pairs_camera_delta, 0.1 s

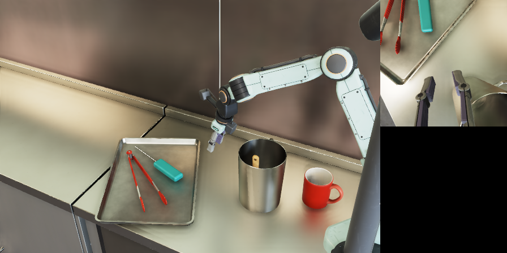R 69 44 1264, -15 61 78, 62 -55 55, 28. Camera 975, -4 -81 -58

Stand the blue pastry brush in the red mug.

position x=+46 y=-2 z=-41 rotation rx=-4.1 ry=+2.5 rz=-7.6
